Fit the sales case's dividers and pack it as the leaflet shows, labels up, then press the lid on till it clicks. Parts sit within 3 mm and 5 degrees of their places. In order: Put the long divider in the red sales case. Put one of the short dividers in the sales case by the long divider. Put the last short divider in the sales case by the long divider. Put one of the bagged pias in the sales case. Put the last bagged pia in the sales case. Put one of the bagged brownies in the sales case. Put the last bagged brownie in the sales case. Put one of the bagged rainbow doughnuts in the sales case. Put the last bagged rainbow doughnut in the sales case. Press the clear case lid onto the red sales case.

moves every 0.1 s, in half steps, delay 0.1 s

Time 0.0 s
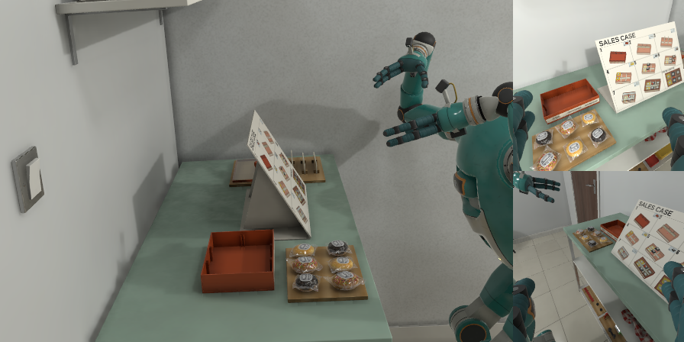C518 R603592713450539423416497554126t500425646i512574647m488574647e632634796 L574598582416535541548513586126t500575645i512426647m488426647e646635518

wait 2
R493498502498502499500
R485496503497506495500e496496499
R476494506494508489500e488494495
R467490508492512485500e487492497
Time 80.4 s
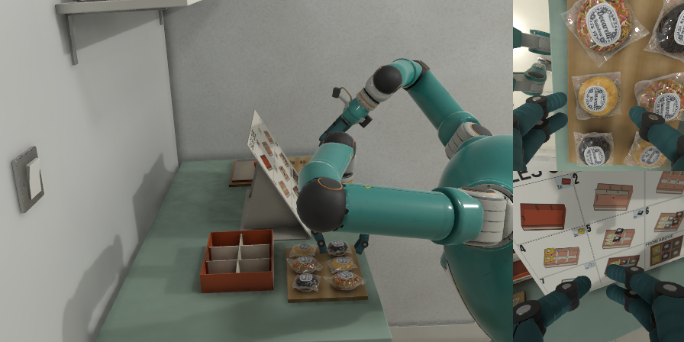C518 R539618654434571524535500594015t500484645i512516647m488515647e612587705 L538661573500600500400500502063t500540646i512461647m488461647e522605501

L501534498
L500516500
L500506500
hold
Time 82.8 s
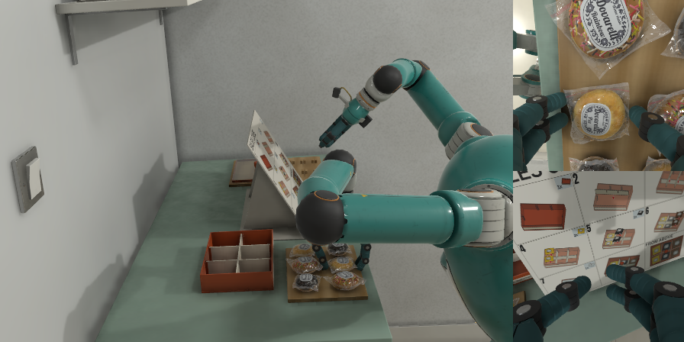C518 R539618654434571524535500594015t500484645i512516647m488515647e612587705 L538670572501600500400501503061t500539646i512461646m488461647e521611499

Lt500498500i500502500m500502500
Li500502500m500502500
Lt500498500i500502500m500502500
Li500503500m500502500
Lt500498500m500502500
Lm500502500
Lt500498500i500502500m500502500
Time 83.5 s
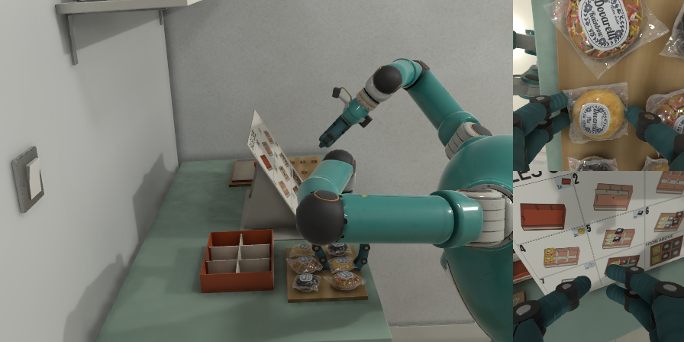C518 R539618654434571524535500594015t500484645i512516647m488515647e612587705 L538670572501600500400501503055t500536646i512464646m488464647e521611499

Lt500498500i500502500m500502500
Li500503500m500502500
L500498500t500498500m500502500
L500490500
L500480500t500497500i500502500m500502500
L500472500i500502500
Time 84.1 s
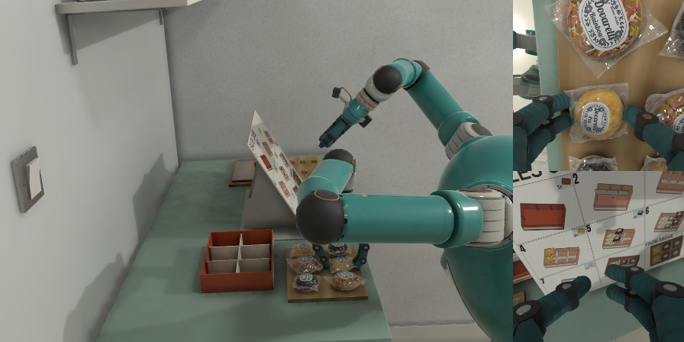C518 R539618654434571524535500594015t500484645i512516647m488515647e612587705 L538669572501600500400501503050t500534646i512467647m488467647e521610499

L500464500i500503500m500502500
L497452500t500497500m500502500
L490444499500498500500i500503500m500503500
L463456497499496502500t500497499
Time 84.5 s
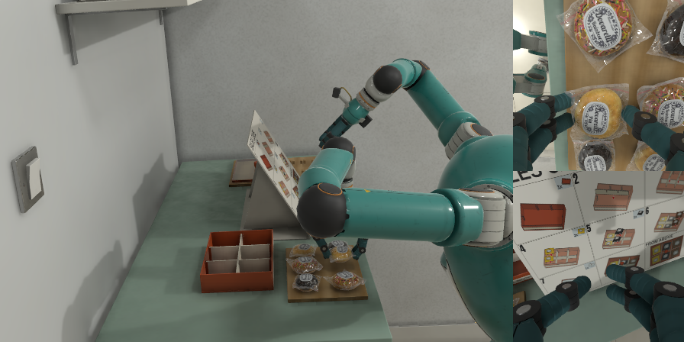C518 R539618654434571524535500594015t500484645i512516647m488515647e612587705 L538661572501600500400501503047t500532646i512468647m488468647e522607499

L433474495499492502500i500503500m500503500
L410490494500490500500t500497499
L403500493502490501500
L402504492502490501500e500506497
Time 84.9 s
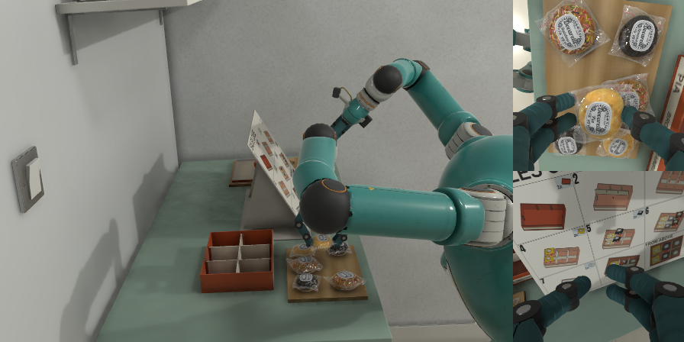C518 R539618654434571524535500594015t500484645i512516647m488515647e612587705 L525654571500600500400500498043t500530645i512470647m488470647e523606497

L403502493499490502500
L402500494500490503500
L405504494500490503500i500502500
L417502495500492503500
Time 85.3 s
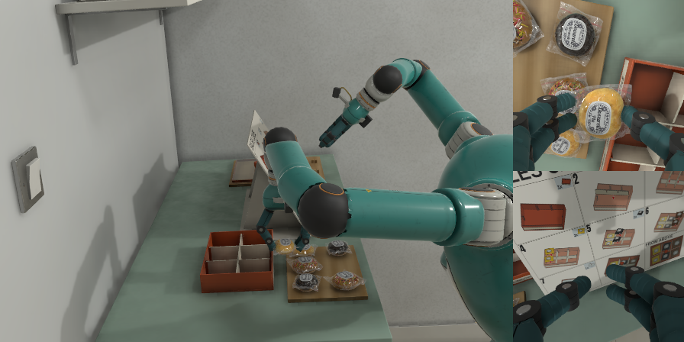C518 R539618654434571524535500594015t500484645i512516647m488515647e612587705 L503655570500600500400500490042t500530645i512470647m488471647e522607498

L433502495499492502500m500502500
L453500496
L470500498502498501500
L487500500502498501500i500502499m500502499
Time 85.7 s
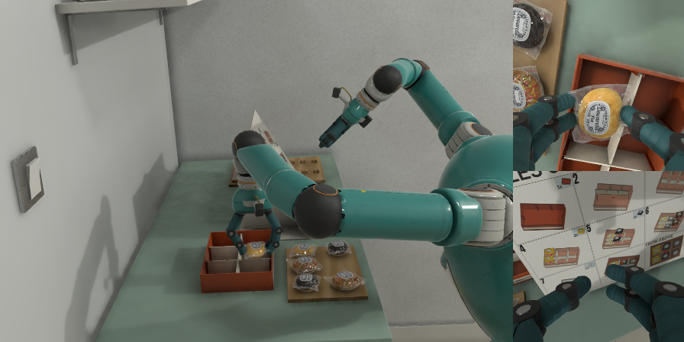C518 R539618654434571524535500594015t500484645i512516647m488515647e612587705 L489656569500600500401500485042t500530645i512471647m488471647e520609502

hold
Lt500497500
L500500500
hold
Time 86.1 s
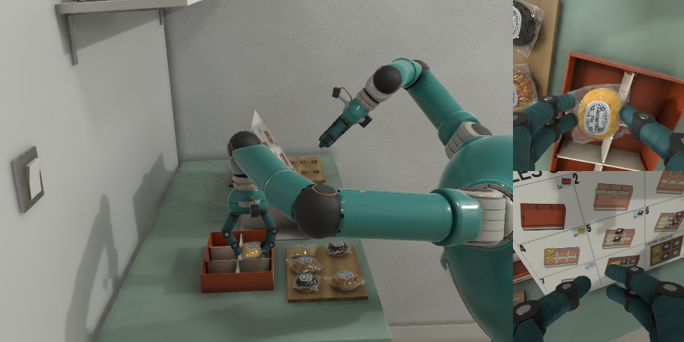C518 R539618654434571524535500594015t500484645i512516647m488515647e612587705 L487656569500600500401500484041t500530645i512472646m488472646e520609503

hold
hold
L500510497i500502500
L500518494
L501522493
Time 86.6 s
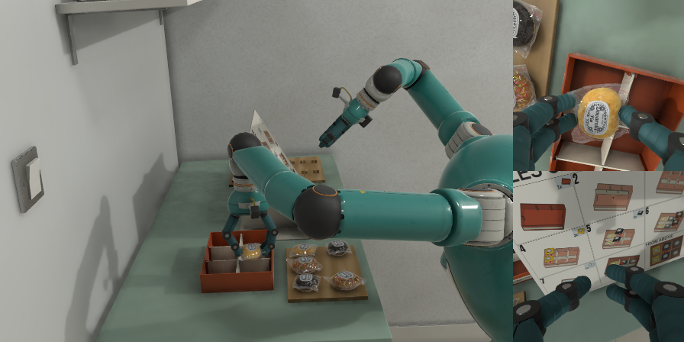C518 R539618654434571524535500594015t500484645i512516647m488515647e612587705 L487658568500600500401500484040t500529646i512472646m488472646e520610502

L501520493m500502500
L501514496
hold
L500498500t500502500i500497500m500497500
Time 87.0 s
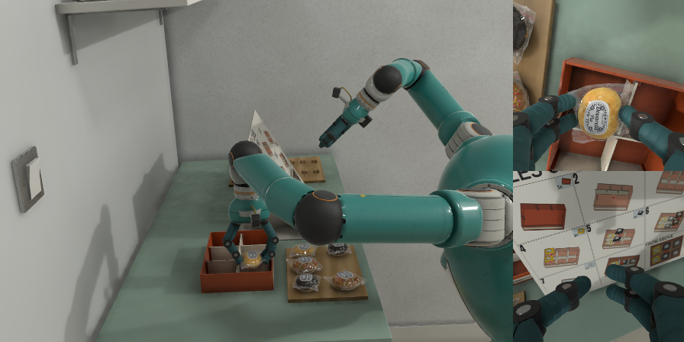C518 R539618654434571524535500594015t500484645i512516647m488515647e612587705 L487661567500600500401500484040t500529646i512472646m488472646e520611501

L500496500t500510500i500490500m500490500
L500494500t500515500i500485500m500485500
L500492500t500514500i500486500m500486500
Li500491500m500491500
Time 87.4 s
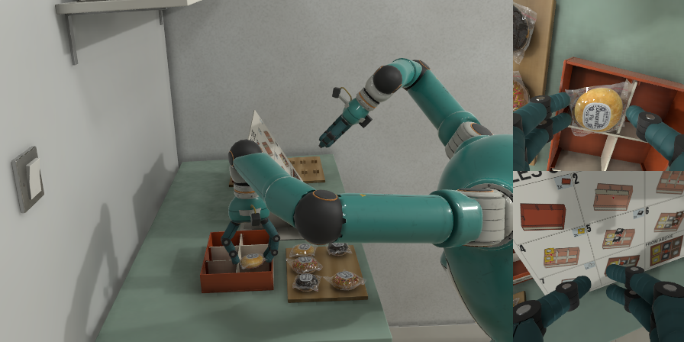C518 R539618654434571524535500594015t500484645i512516647m488515647e612587705 L487660567500600500401500484061t500540646i512462647m488462647e520611501

Lt500503500i500496500m500496500
Li500499500m500499500
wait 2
L500500503498496499500t500509500i500491500m500491500
L502500504500492497500t500517500i500483500m500483500
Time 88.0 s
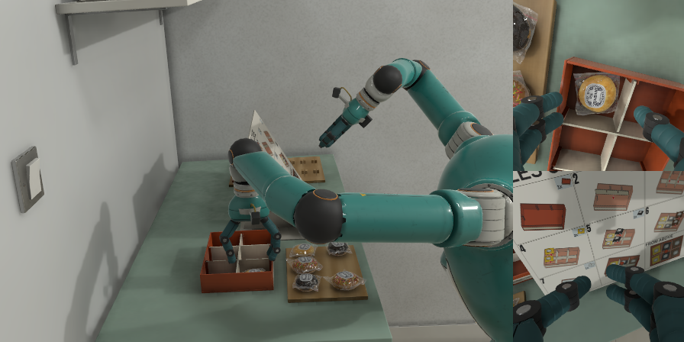C518 R539618654434571524535500594015t500484645i512516647m488515647e612587705 L487659567500600500401500484072t500545646i512456647m488456647e520611501

L503498508504486495500t500524500i500478500m500478500
L504496511505478494500t500520500i500477499m500477499
L505496515504472493500i500485499m500484499
L506494518505468491500t500506500
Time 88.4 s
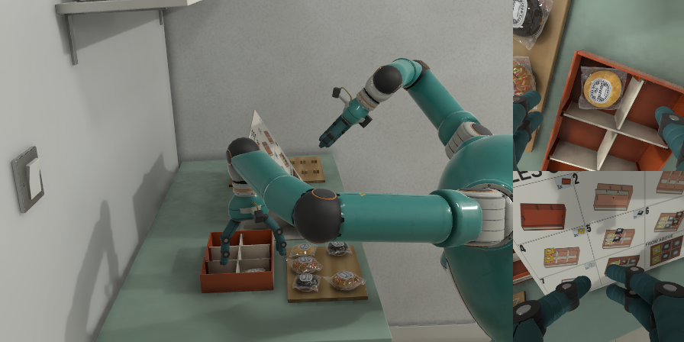C518 R539618654434571524535500594015t500484645i512516647m488515647e612587705 L488659569503600502404504471122t500570646i512431647m488431647e520611502

L506494518505468491500t500504499i500498500
L506496518505468491500e500494506
L507496519506466490500
L507494519506466490500t500501500
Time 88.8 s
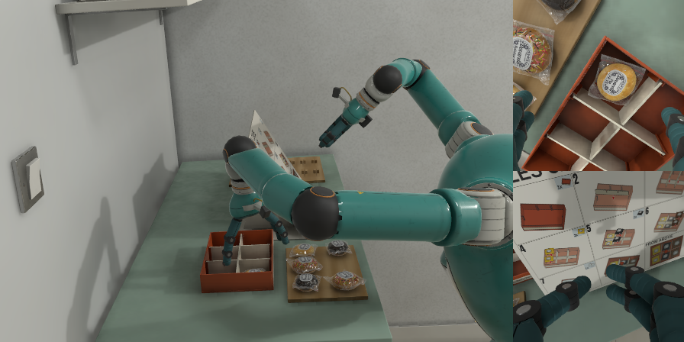C518 R539618654434571524535500594015t500484645i512516647m488515647e612587705 L489658573509599507415511449126t500575645i512426646m488426646e519611504

L507498517506466490500
L507496517505466491500
L507496517505468491500
L507496517507472492500
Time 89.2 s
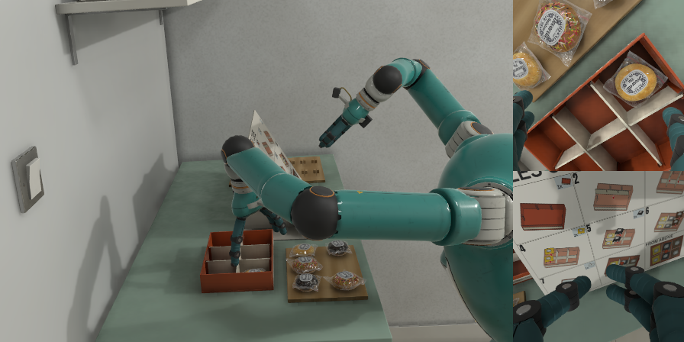C518 R539618654434571524535500594015t500484645i512516647m488515647e612586705 L491657577513598514432519430126t500575645i512426646m488426646e519611504

L504510511505478494500
L502526507503486497500
L500536503501494498500
L502536501
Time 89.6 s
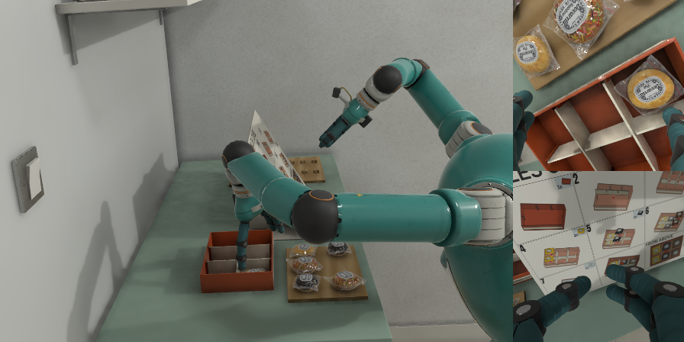C518 R539618654434571524535500594015t500484645i512516647m488515647e612586705 L492660580514597519443523421126t500575646i512426646m488426646e519612504

L506526500
L509512502
L507498501
L504484501
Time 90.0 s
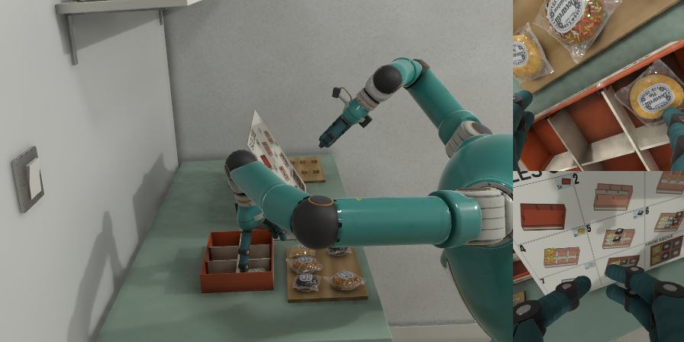C518 R539618654434571524535500594015t500484645i512516647m488515647e612586705 L493665580514597519443523421126t500576645i512426646m488426646e519614503

L503466500t500499500
L501456496497500500500t500495500i500505500m500505500
L491470477489500506500t500488500i500513500m500513500
L484494457481500513500t500488500m500513500
